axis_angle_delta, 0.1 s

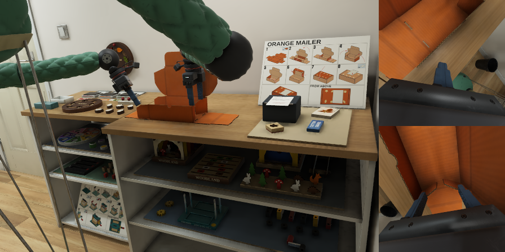R 797 -148 79, 3 0 -100, 100 7 3, 77. L 674 66 88, 11 -46 -88, -80 -57 20, 0. Base. Camera -277 -783 400, 80 51 -33, 51 -86 -9

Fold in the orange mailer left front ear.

right position: -0.2 0.1 -1.0; rotation: 0.54 0.84 -0.01 0.6; gripper: 7.7
left position: 0.5 2.2 -2.8; rotation: -0.01 0.34 0.94 1.6
base: 0.0 0.0 0.0
